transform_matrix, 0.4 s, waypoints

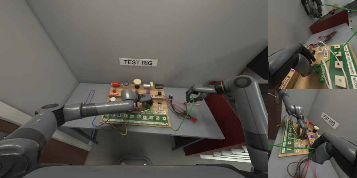R 441 -344 190, -9 22 -97, 64 76 11, 3, tips 16 35 124, 24 56 125, 6 54 125, -14 43 56. L 478 -109 59, -5 -27 -96, -51 83 -21, 17, tips 17 -30 124, 25 -63 124, 6 -63 124, -13 -40 67. Base. Head 0 49. Camera 129 0 644, 66 0 -75, 0 -100 0
right matrix: -0.765 0.638 -0.090 0.441 0.610 0.762 0.216 -0.344 0.207 0.110 -0.972 0.190; gripper: 0.003; thumb: 0.016 0.035 0.124; index: 0.024 0.056 0.125; middle: 0.006 0.054 0.125; ring: -0.014 0.043 0.056
left matrix: -0.858 -0.512 -0.047 0.478 -0.483 0.834 -0.269 -0.109 0.176 -0.208 -0.962 0.059; gripper: 0.017; thumb: 0.017 -0.030 0.124; index: 0.025 -0.063 0.124; middle: 0.006 -0.063 0.124; ring: -0.013 -0.040 0.067
base: 0.000 0.000 0.000
head: 0.000 0.848

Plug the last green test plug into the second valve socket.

right matrix: -0.765 0.638 -0.090 0.440 0.610 0.762 0.216 -0.344 0.207 0.110 -0.972 0.190; gripper: 0.000; thumb: 0.019 0.050 0.118; index: 0.023 0.045 0.121; middle: 0.006 0.051 0.123; ring: -0.013 0.043 0.056
left matrix: -0.845 -0.523 -0.114 0.479 -0.497 0.846 -0.192 -0.111 0.197 -0.106 -0.975 0.060; thumb: 0.017 -0.030 0.123; index: 0.025 -0.064 0.125; middle: 0.006 -0.064 0.124; ring: -0.013 -0.041 0.066
